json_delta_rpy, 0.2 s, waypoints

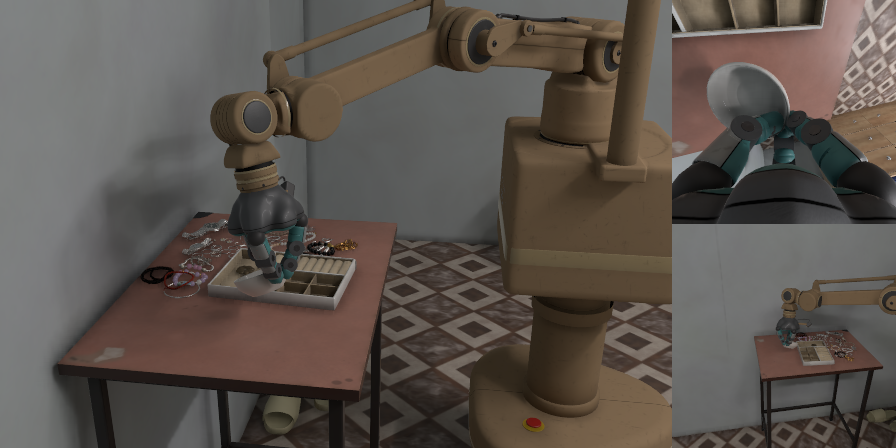R 520 607 839, -21 12 -97, -78 58 24, 0, tips 0 -11 118, 9 5 119, -9 5 119. Camera 282 1538 1290, 15 -92 -37, -99 -16 -1

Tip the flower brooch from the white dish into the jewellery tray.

{"arm": {"position": {"x": -21.6, "y": 19.5, "z": -14.7}, "rotation": {"roll": -7.0, "pitch": -11.2, "yaw": 11.7}, "thumb": {"thumb_x": 1.0, "thumb_y": 14.9, "thumb_z": -11.9}, "index": {"index_x": -7.2, "index_y": -9.1, "index_z": -7.8}, "middle": {"middle_x": 5.0, "middle_y": -6.0, "middle_z": -4.0}}}
